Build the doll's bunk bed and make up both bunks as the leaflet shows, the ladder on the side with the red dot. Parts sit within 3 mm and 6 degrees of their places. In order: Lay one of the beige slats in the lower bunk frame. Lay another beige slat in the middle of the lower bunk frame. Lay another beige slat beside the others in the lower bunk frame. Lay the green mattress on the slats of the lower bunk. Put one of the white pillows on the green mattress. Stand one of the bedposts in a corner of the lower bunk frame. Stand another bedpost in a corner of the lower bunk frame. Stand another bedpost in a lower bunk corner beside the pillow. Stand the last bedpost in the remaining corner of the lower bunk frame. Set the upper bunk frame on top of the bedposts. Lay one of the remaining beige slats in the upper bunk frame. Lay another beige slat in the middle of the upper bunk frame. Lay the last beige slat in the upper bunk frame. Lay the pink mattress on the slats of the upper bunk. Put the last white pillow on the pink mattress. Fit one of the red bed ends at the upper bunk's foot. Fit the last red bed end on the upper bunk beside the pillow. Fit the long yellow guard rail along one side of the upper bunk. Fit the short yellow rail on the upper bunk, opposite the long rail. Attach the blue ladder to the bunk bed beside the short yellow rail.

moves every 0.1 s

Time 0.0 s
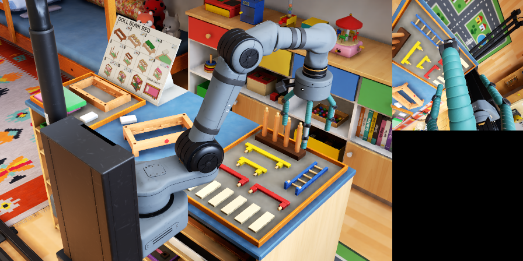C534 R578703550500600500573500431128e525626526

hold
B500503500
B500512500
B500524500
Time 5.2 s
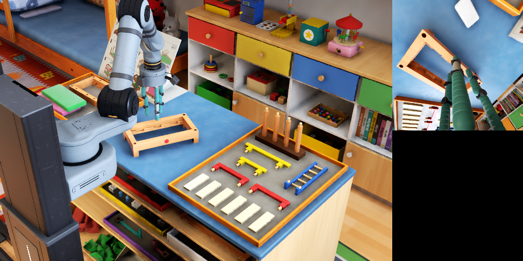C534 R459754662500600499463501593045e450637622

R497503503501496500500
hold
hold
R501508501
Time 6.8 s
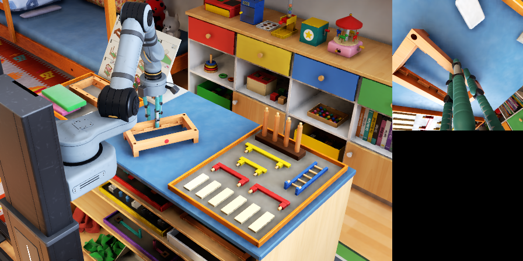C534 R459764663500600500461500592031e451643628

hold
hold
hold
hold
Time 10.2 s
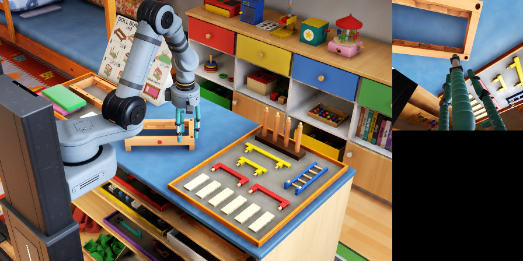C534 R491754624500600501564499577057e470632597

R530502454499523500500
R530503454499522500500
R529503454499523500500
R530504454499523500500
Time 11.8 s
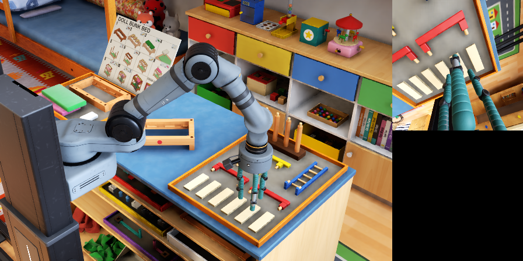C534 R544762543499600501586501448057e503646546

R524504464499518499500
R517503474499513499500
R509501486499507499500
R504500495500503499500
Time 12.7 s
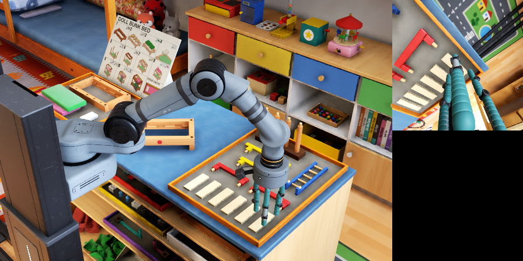C534 R552763531500600500572500431057e507652538

R499511500499500500500
R498520501
R498519501
R499513500
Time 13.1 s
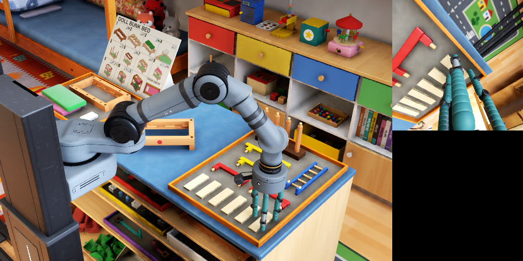C534 R551770531500600500572500431057e509655539

R499506499
hold
R500500500
R500500500500500500477
hold
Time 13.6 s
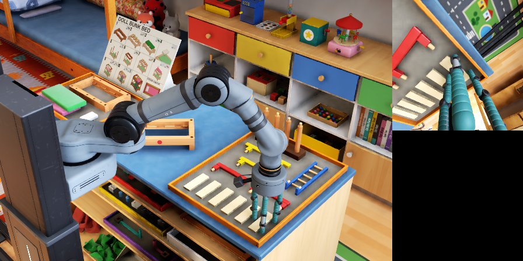C534 R551771531500600500572500431057e510656539

hold
hold
hold
hold
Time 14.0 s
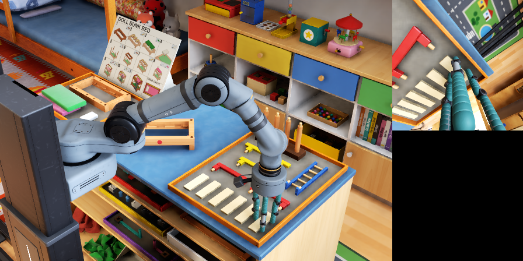C534 R551771531500600500572500431044e510656539

hold
hold
hold
hold
R500487501
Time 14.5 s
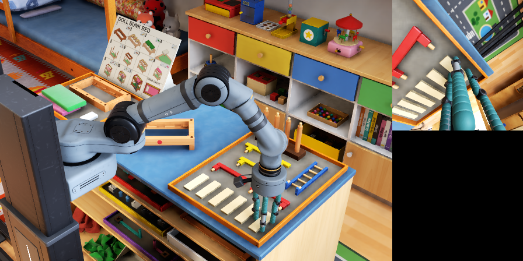C534 R551771531500600500572500431043e510656539

R499476505500499500500
R494478523500497500500
R488488542500495500500
R485494552499493501500
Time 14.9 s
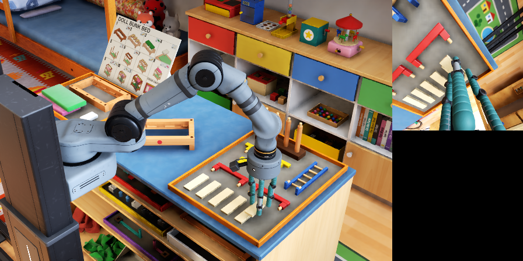C534 R548763543501600500576499435043e505649545

R484495554500493501500
R482495552500493501500
R481495551500492501500
R479495552501492501500
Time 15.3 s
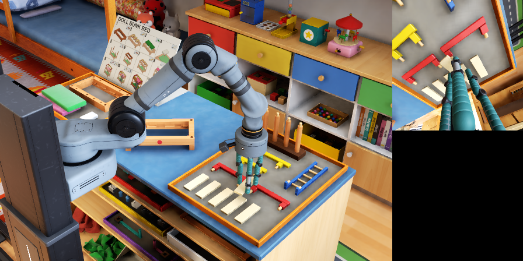C534 R540761566500600499583499444043e501644561

R477495551501493500500
R474494549500493500500
R473494548500492500500
R471495547500492501500
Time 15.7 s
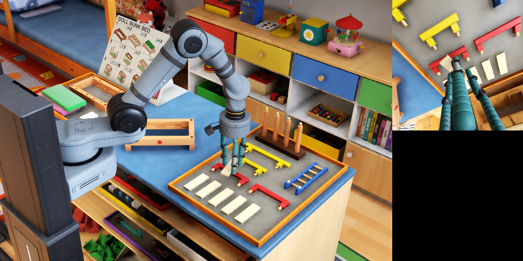C534 R528758588501600499589499454043e493639575

R469495546501492501500
R468494544501492501500
R466494543500492501500
R463495542500492501500
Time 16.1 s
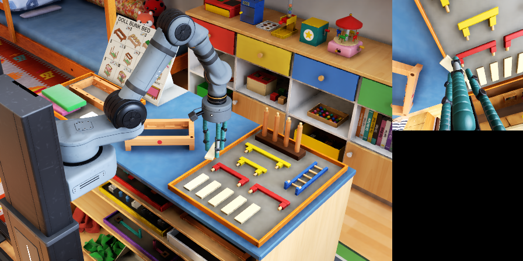C534 R514756607500600499594500465043e484635588

R462495540500492500500
R460496537500492500500
R458497535501492501500
R456499534501492501500
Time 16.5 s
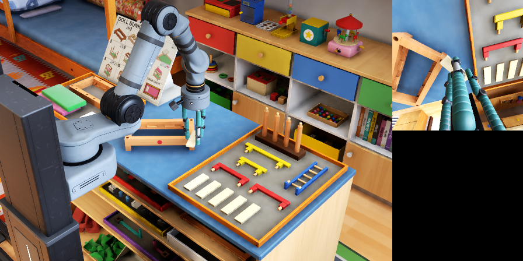C534 R496754623501600500597499477043e472632598

R455499533500492501500
R454500530500492500500
R452500528500492500500
R451500526500492501500
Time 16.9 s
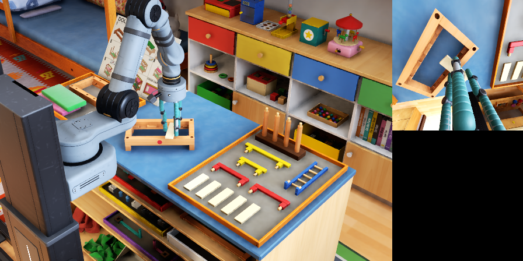C534 R475754636501600499599499489043e459631608

R451500524500492501500
R449500522501492501500
R451501520501493501500
R464505514500495501500
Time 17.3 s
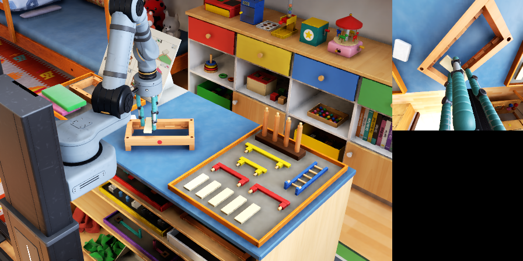C534 R454754646501600500600499500043e445630615

R478509508500497501500
R490508504
R496504502500499500500
R498501500500499500500
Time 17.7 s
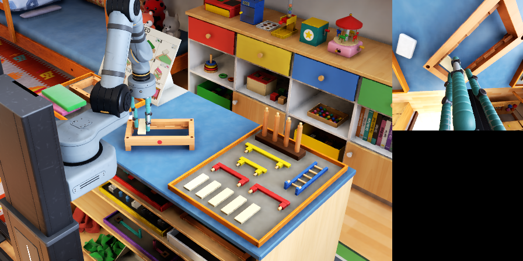C534 R450757647500600500600500502043e442631620

R499500500
R500500500
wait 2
R499501500
R499502501
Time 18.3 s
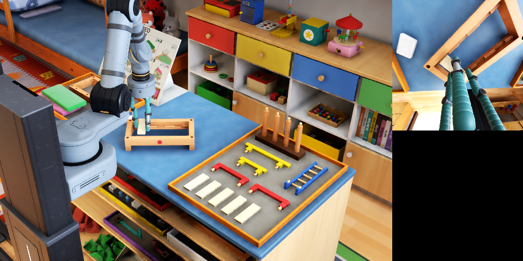C534 R450757647500600500600500502043e442631620

R499503501
R500504500500499500500
R500504500
R500505500
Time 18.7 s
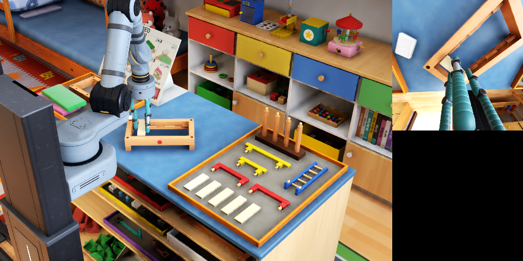C534 R449759647500600500600500503043e442632621

R500505500
R500505500
R500505500
R500505500
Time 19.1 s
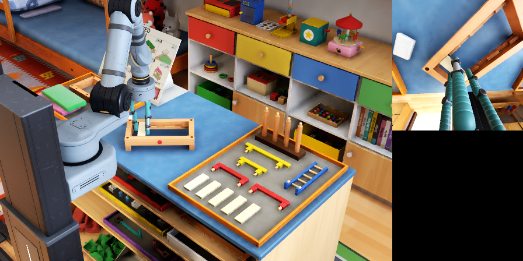C534 R449761647500600500600500503043e443634623

R500505500
R500505500
R500505500
R500505500
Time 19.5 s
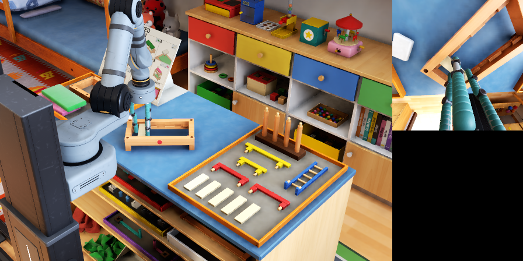C534 R449764647500600500600500503043e443635625

R500503500
R500501500
hold
hold
R500500500500500500510
